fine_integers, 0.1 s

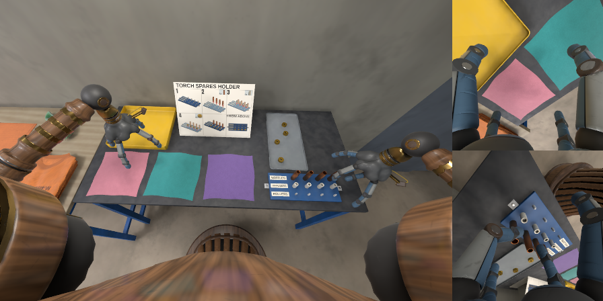R 412 -516 120, -2 28 -96, -8 96 28, 46, tips 0 -25 179, 116 0 176, 0 41 184, -116 0 176. L 528 441 168, 0 0 -100, 0 -100 0, 195, tips 0 110 179, 110 0 179, 0 -110 179, -110 0 179. Base. Camera 101 1 847, 51 2 -86, 3 -100 0
41203,-51632,11974,1240,-30976,-4402,4637,0,-2469,17912,11607,10,17590,36,4128,18443,-11630,5,17594,52761,44075,16812,-31406,-10,30,19540,0,10975,17883,10980,-1,17880,-1,-10978,17881,-10983,2,17879,0,0,0

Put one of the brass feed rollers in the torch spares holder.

42683,-49251,13525,-349,-31065,-4005,4916,0,-2426,17866,11534,10,17604,36,4344,18443,-11618,6,17609,52780,44101,16831,-31412,-8,13,19540,0,10975,17883,10980,-1,17880,-1,-10978,17881,-10983,2,17879,-14,-11,-2
